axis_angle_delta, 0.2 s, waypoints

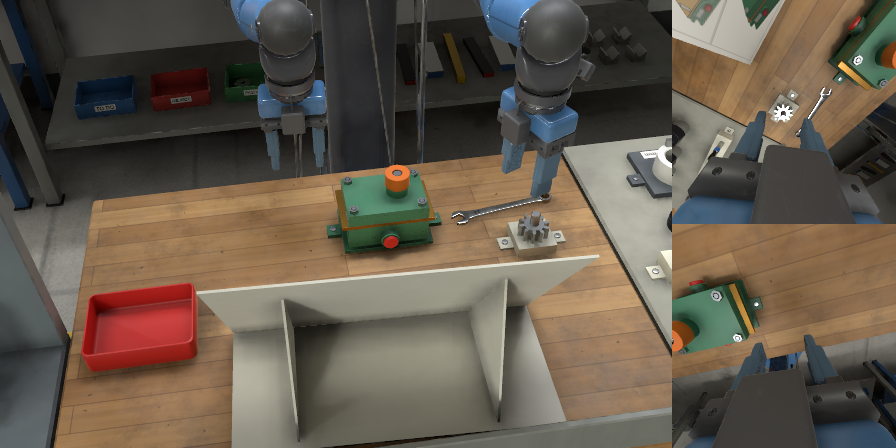R 467 -117 122, 0 0 -100, 5 -100 0, 56. L 576 206 162, 0 0 -100, -87 -49 0, 50. Base. Camera 1353 -45 839, -72 -1 -70, 2 100 -4

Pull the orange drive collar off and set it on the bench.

right position: 1.6 4.0 0.5; rotation: 0.48 -0.05 0.88 0.8
left position: -2.5 0.5 -2.0; rotation: 0.00 0.00 -1.00 43.4; gripper: 2.2
base: 0.0 -0.1 0.0
